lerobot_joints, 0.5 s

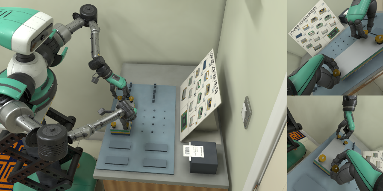R joints 105 40 -108 98 122 -50 -52, 477 -36 73, -2 -2 -100, -10 99 -2, 17, tips 15 31 124, 24 60 126, 6 65 125, -10 40 63, -21 39 57. L joints 121 63 -125 142 45 -67 87, 418 153 78, -2 1 -100, -100 7 2, 19, tips 14 -31 124, 23 -65 125, 6 -64 125, -9 -40 60, -21 -40 54. Torso joints 219. Base. Camera 680 -967 1080, -9 75 -66, 99 10 -2
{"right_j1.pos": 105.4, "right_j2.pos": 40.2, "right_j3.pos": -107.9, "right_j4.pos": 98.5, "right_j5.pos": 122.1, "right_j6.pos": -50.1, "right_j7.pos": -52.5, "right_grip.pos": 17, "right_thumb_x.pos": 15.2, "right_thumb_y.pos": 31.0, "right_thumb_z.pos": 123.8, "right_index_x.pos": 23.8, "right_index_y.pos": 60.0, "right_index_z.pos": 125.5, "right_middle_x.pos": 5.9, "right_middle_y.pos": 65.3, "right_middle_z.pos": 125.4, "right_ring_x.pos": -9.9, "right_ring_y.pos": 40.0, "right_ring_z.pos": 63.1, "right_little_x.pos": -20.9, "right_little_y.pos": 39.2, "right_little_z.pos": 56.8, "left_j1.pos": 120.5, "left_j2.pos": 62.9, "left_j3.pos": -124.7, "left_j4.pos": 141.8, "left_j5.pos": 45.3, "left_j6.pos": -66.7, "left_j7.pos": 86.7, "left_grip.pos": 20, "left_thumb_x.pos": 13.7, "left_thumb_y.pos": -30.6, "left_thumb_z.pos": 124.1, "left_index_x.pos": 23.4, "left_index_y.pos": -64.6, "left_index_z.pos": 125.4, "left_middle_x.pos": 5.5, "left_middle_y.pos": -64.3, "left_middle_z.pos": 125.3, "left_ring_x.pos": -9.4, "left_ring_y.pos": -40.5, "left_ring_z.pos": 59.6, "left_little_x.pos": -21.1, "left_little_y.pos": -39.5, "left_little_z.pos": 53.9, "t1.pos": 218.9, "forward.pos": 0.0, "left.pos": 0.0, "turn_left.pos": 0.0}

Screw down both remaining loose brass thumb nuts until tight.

{"right_j1.pos": 125.8, "right_j2.pos": 38.4, "right_j3.pos": -130.8, "right_j4.pos": 115.0, "right_j5.pos": 86.9, "right_j6.pos": -25.6, "right_j7.pos": 21.2, "right_grip.pos": 2, "right_thumb_x.pos": 16.1, "right_thumb_y.pos": 38.8, "right_thumb_z.pos": 122.0, "right_index_x.pos": 22.7, "right_index_y.pos": 54.1, "right_index_z.pos": 123.6, "right_middle_x.pos": 5.7, "right_middle_y.pos": 59.6, "right_middle_z.pos": 123.5, "right_ring_x.pos": -9.9, "right_ring_y.pos": 40.0, "right_ring_z.pos": 59.5, "right_little_x.pos": -20.8, "right_little_y.pos": 39.5, "right_little_z.pos": 53.1, "left_j1.pos": 125.2, "left_j2.pos": 72.6, "left_j3.pos": -129.6, "left_j4.pos": 135.0, "left_j5.pos": 69.5, "left_j6.pos": -39.8, "left_j7.pos": 25.4, "left_grip.pos": 4, "left_thumb_x.pos": 16.4, "left_thumb_y.pos": -40.2, "left_thumb_z.pos": 121.8, "left_index_x.pos": 22.8, "left_index_y.pos": -60.2, "left_index_z.pos": 124.3, "left_middle_x.pos": 5.8, "left_middle_y.pos": -59.0, "left_middle_z.pos": 123.6, "left_ring_x.pos": -10.3, "left_ring_y.pos": -41.8, "left_ring_z.pos": 56.4, "left_little_x.pos": -21.0, "left_little_y.pos": -40.4, "left_little_z.pos": 52.3, "t1.pos": 219.7, "forward.pos": 0.0, "left.pos": -0.2, "turn_left.pos": 0.0}
